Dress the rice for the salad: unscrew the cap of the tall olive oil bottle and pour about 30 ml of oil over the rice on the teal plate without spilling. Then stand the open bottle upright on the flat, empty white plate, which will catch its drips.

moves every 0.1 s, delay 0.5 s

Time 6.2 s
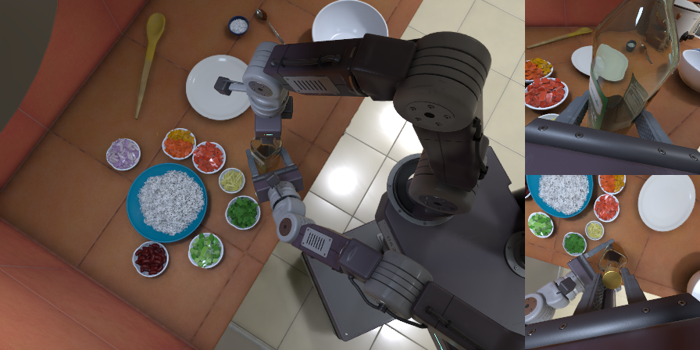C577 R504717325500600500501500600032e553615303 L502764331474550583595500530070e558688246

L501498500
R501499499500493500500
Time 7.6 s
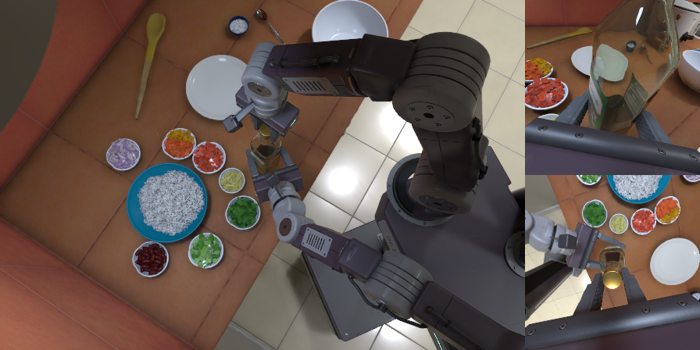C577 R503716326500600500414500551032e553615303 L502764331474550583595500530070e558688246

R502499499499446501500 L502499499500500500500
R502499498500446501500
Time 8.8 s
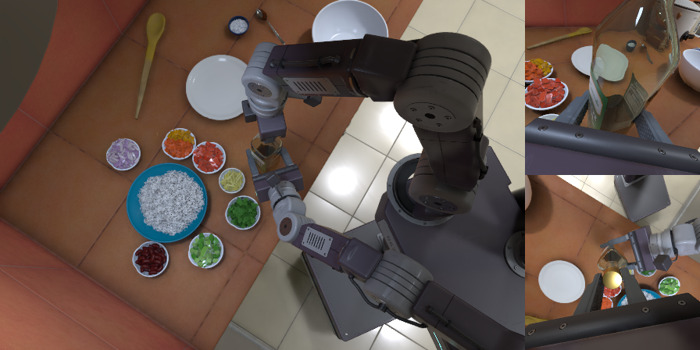C577 R503716326501600501529501404032e553614303 L502764331474550582595500530070e559688246

R501498499499447500500
R501498499500453500500
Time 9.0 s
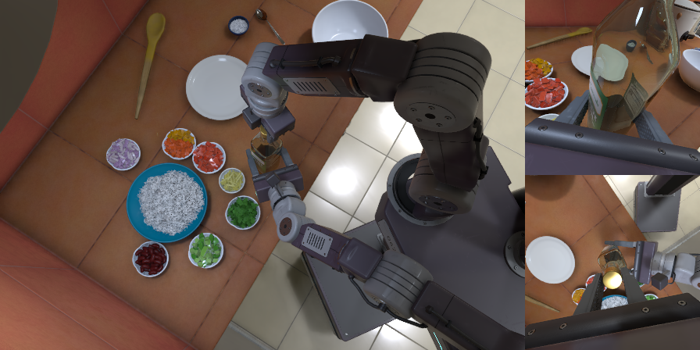C577 R503716325500600501564500423032e553614303 L502764331474550583595500530070e559688246

R502499499500464500500
R502497499500478500500
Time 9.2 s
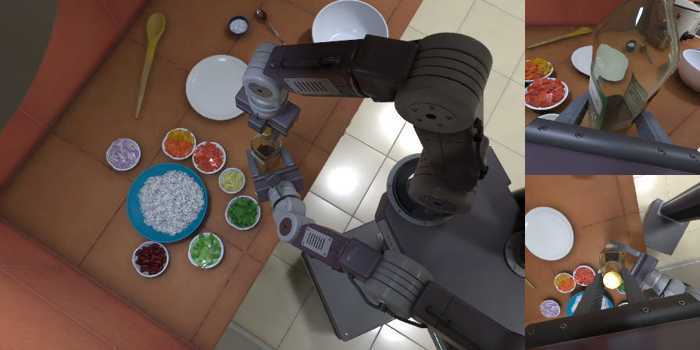C577 R503716325500600501589500454032e554614303 L502764331474550583595500530070e559688246

R501495499500491500500
R501494500
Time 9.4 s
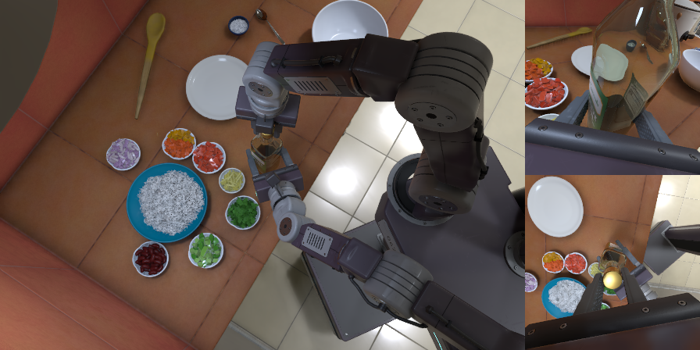C577 R503716325500600500600500492032e554614303 L502764331474550582595500530070e559688246

hold
hold
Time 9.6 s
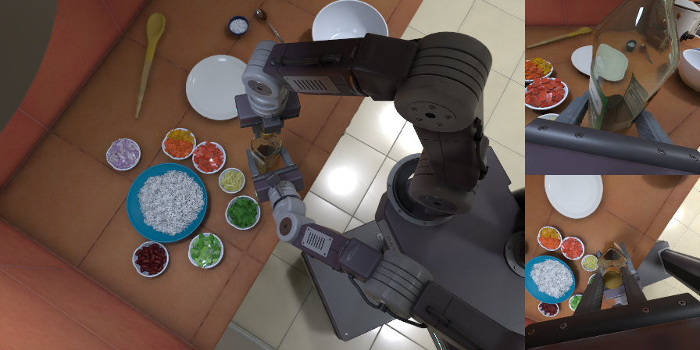C577 R503716325500600500596500528032e553614303 L502764331474550582595500530070e559688246

R501499499500500500500 L501498499500500500540
R501494499
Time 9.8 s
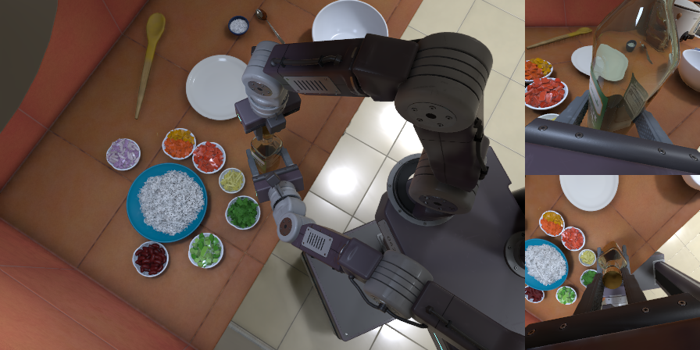C577 R504715325500600500590500545032e554614303 L502764331474550583595500530070e559688246

R502487499
R505477502
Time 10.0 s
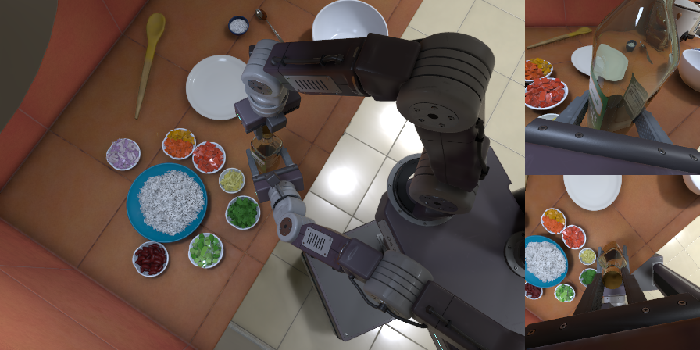C577 R503714325500600500589500546032e554614303 L502764331474550583595500530070e559688246

R509471507500502500500
R521480521500511500500
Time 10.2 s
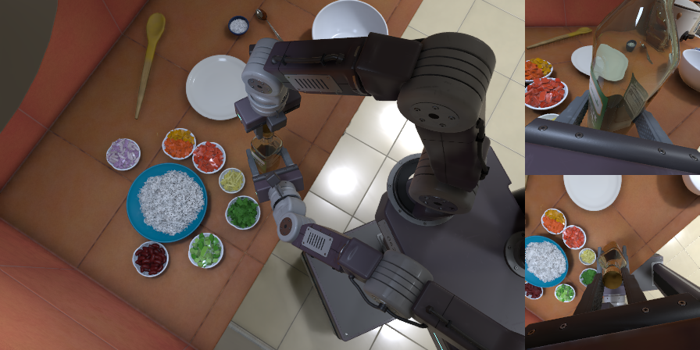C577 R503714326500600500589500546032e554614303 L502764331474550582595500530070e559688246

R533493534500521500500 L502499499
R536503537500532500500 L503497496
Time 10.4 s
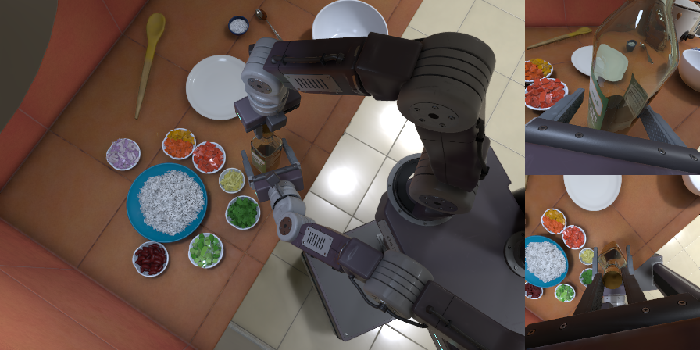C577 R503713326500600500589500546032e554614303 L502764331474551582595500530109e559687246

R533509533501541499500 L504493490
R526514526501546499500 L507487480499500500500
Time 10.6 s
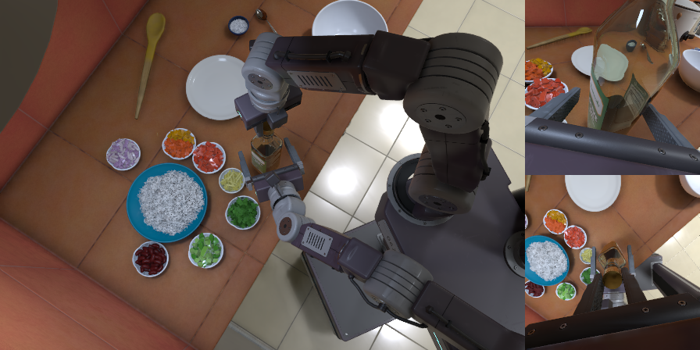C577 R504709326500600500589500546032e557613302 L502764331474550582595500530110e559687246

R520519519501547499500 L510482470
R514524513501548499500 L513477461498501499500
